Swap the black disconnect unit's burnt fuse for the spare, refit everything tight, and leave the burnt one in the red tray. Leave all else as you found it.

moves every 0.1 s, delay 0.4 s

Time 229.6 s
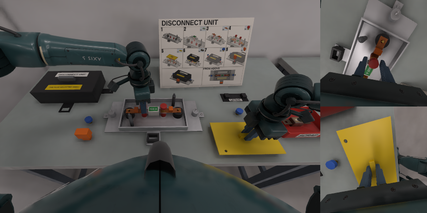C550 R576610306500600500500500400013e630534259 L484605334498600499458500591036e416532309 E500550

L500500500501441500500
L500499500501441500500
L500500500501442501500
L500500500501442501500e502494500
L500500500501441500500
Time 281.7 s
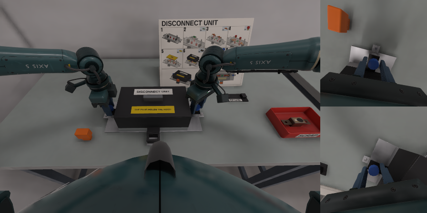C550 R537608335500600500427500432036e599530300 L451608334499600499485501599036e391530295 E500550

R500500500499444500500e499500501 L500500500500444501500e502497501
R500500500499444500500 L500500500501444500500
R500500500500444501500 L500500500501444500500
R500500500500443501500 L500500500500444500500e502497501
R500500500499444500500 L500500500500444500500
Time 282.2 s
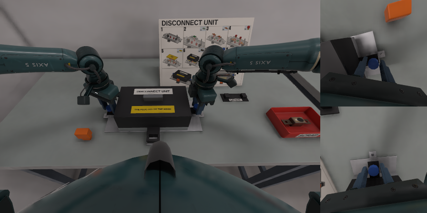C550 R536607335501600500524500403036e599531300 L451608334499600499406500535036e391529295 E500550

R500500500499445500500e500499500 L500500500501444501500
R499500500500444501500 L500500500501444501500
R500500500500444501500 L500500500500444500500
R500500500500444500500e499500500 L500500500500444500500e501497501
R500500501500447500500 L500500500500447500500
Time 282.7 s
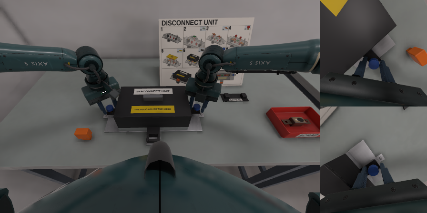C550 R536607335501600499599499484036e599531300 L451607334499600499431499427036e392527295 E500550

R500500500500460500500 L500500500501460500500
R500501500499476500481 L500500500500477500481
R500500500500489500500 L500500500500490500500
L500500500500497500500
R500500500500500500500
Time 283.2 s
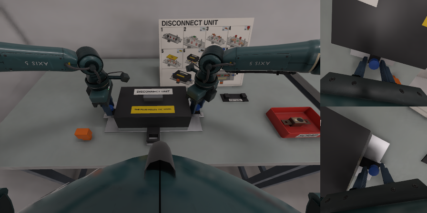C550 R536608335500600500573500568036e599532300 L451608334500600499515499401036e392527295 E500550

R500500500500504500500 L500500501500504500500
R500500500500524500500 L500500501500524500500
R500500500500546499500e498496501 L500500501500545500500
R500500500500556499500 L500500501500556500500
R500500500500556499500 L500500501500557500500e500501500
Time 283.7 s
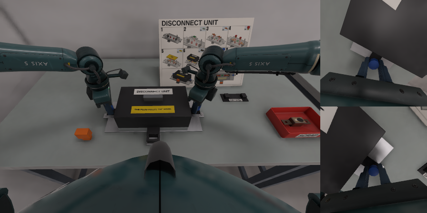C550 R536608335500600500564500577026e599533300 L451608334500600499527499404026e392527295 E500550

R500500500500556499500 L500500501499557500500
R500500500500556499500 L500500501499557500500
R500500500500556499500e498496501 L500500500499557500500e500501500
R500500500500558498500 L500500500499559500500
R500500500500557498500 L500500500499557500500e500500500
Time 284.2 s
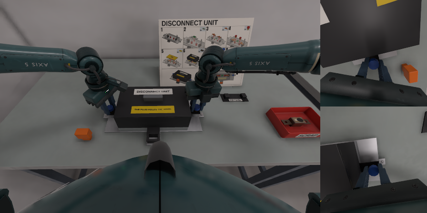C550 R536608336500600499600500500026e599532300 L451608334499600500444499417026e392528295 E500550

R500500500500557499500 L500500500499557500500
R500500500500557499500 L500500500499557500500
R500500500500557499500e498496501 L500500500499557500500e501500501
R500500500500557499500 L500500500499557500500
R500500500500557499500 L500500500499557500500
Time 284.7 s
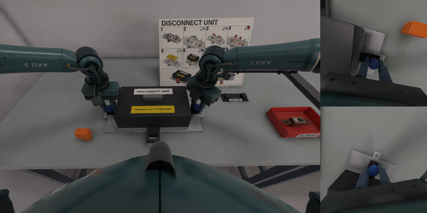C550 R536608335500600500538500408026e599531300 L451608334500600500402500521026e391529295 E500550

R500500500500558499500 L500500500499558500500
R500500500500556499500e498496501 L500500500499557500500e499500499
R500500500500557499500 L500500500499557499500
R500500500500557499500 L500500500498557500500
R500500500501558499500 L500500500498557500500e501500501
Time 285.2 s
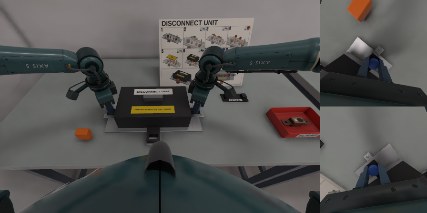C550 R536608335500600500445500416026e599530300 L451608334499600500462500592026e391530295 E500550

R500500500501558499500 L500500500498557500500
R500500500500556499500 L500500500498556500500
R500500500500556498500e497494501 L500500500499557500500
R500500500500557498500 L500500501499557501500e501500501
R500500500500554499500 L500500501499554501500
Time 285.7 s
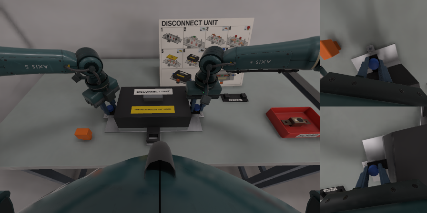C550 R536608335500600500400500510026e599529300 L451608334500600500564500577026e391530294 E500550

R500500500499541499500 L500500501499541501500
R501500500499525499500 L500500500500525500500
R501500500500513500500 L500500499500513500500
R501500500500506500500
hold
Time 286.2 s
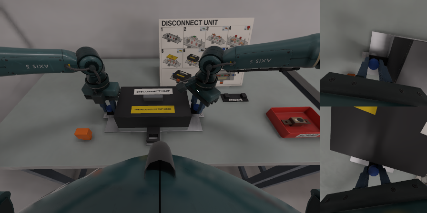C550 R536608335500600500455500589027e598527300 L451608334500600499599500487026e391531294 E500550

hold
R500500500500502500512 L500501500500502500512
hold
hold
hold
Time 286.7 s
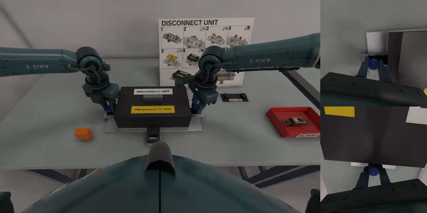C550 R536608335500600500469500595026e598527300 L451608334500600499596500472026e391532294 E500550

R500495500 L500494500e501493500
R500486500 L500483500
R503478498500496500532 L499477499500498500496
R509474494500489500500 L498479497500494500500
R518470489500480500500 L494486491500482500500
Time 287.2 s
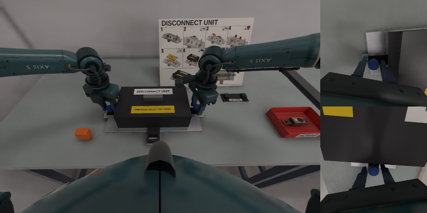C550 R536608335500600500471501596038e598527300 L451608334500600499596500470038e391532294 E500550

R527467483500471500500 L489493484500465500500
R532466479499464500500 L485498478500454500500
R535467477499460500500e532493465 L482499475500448500500e481498478
R534471478500462500500e529496464 L482500475500446500500e481499476
R531476480500466500500e525501467 L483501475500446500500e482502475
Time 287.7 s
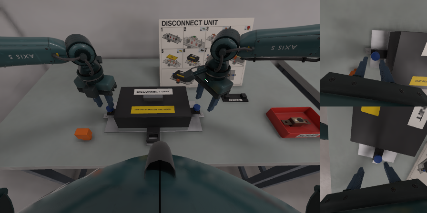C550 R542594332500600500450500587061e603522295 L449599331500600499600500490034e389527292 E500550

R525482484499472500500e519503474 L482503474500446500500e482505473
R517488490499481500500 L482504475500446500500e483506473
R509494494500489500500 L484505478500453500500
L488504484500464500500
L493502490500478500500
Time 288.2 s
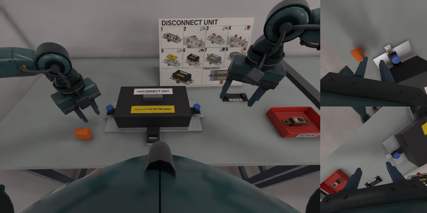C550 R561577319500600500405500531070e621520274 L438598316500600500554500584034e376528276 E500550

R500500501 L497501496500491500500
hold
hold
hold
hold
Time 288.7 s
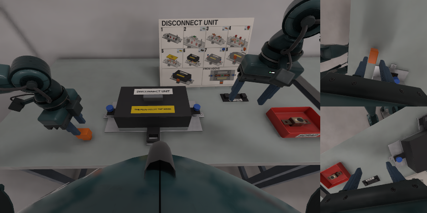C550 R563576318500600500402500522070e623521272 L433600309500600500500500600034e371531267 E500550

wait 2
L499509499499500500500
L497518499
L498520499
L499519500
L500514500
L500507500
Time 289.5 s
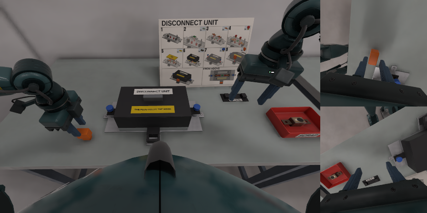C550 R563576318500600500402500522070e623521272 L432604309500600499500501600034e371532268 E500550

L500503500
hold
hold
L500500500500500500482
hold
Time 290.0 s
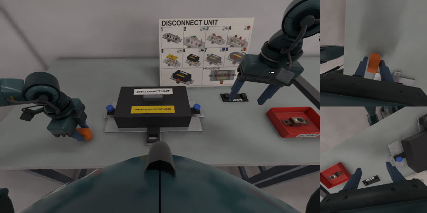C550 R563576318500600500402500522070e623521272 L432610309501600499500501600034e371534269 E500550

hold
hold
L500499500
L500494500
L500488500
L500487500
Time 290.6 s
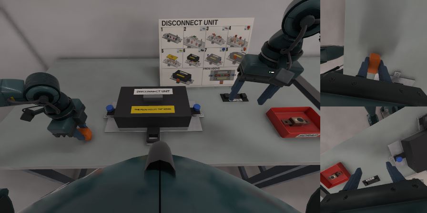C550 R563576318500600500402500522070e623521272 L432610309501600499500501600025e371534269 E500550

L500489500
L500494500
hold
L500499500
hold
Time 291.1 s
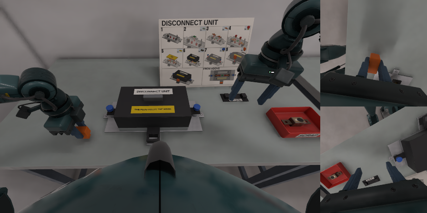C550 R563576318500600500402500522070e623521272 L432606308500600500500500600025e371533268 E500550

L502499500
L510497500e503494508
L520493499e509490517
L534488499
L546485499
L553484499500499499500
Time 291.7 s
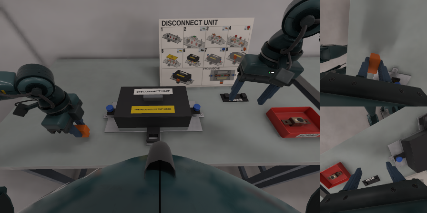C550 R563576318500600500402500522070e623521272 L432604308500600500500500600025e371532268 E500550

L556486498e539484543
L558490498e546485543
L558496498e550491540
L557500499e552496535
L555502498e552498529
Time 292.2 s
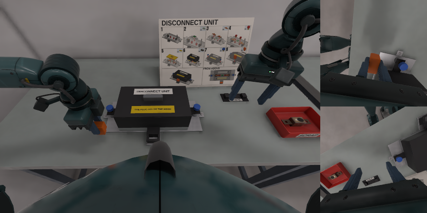C550 R563575318500600500402500522070e623521272 L455597307501600499499501600025e387524289 E500550

L547505498501500499500
L535507499
L520509500
L508509501
L502506500
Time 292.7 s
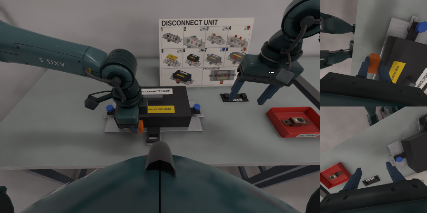C550 R563576318500600500402500522070e623521272 L484596306501600499499501600025e410521305 E500550

hold
hold
hold
hold
hold
